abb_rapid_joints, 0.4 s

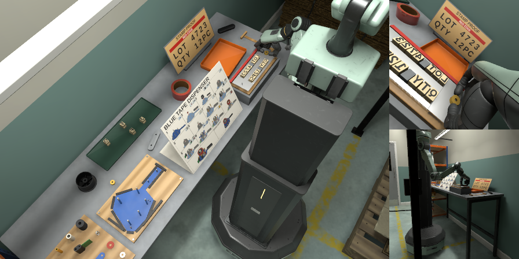R joints -28 20 96 34 -98 -58, 490 354 939, 1 0 -100, -11 99 0, 10, tips 22 35 128, 24 77 129, 8 52 82, -13 49 74. Torso joints 707. Base. Camera -706 -65 2296, 40 30 -87, 57 -82 -2
MoveAbsJ [-28.0,20.2,95.9,34.1,-98.5,-57.7], vmax, fine, tool0;
g_MoveTo 10.0;
Set_thumb [21.8,35.4,128.4];
Set_index [23.8,77.0,129.1];
Set_middle [8.3,52.1,82.5];
Set_ring [-13.4,49.1,73.6];
Set_torso [706.9];
Set_base [0.0,0.0,0.0];

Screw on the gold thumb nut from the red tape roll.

MoveAbsJ [-27.9,25.6,87.4,38.7,-106.4,-73.8], vmax, fine, tool0;
g_MoveTo 0.0;
Set_thumb [24.1,49.5,123.4];
Set_index [25.7,65.3,125.0];
Set_middle [8.3,51.8,84.2];
Set_ring [-13.3,48.0,75.5];
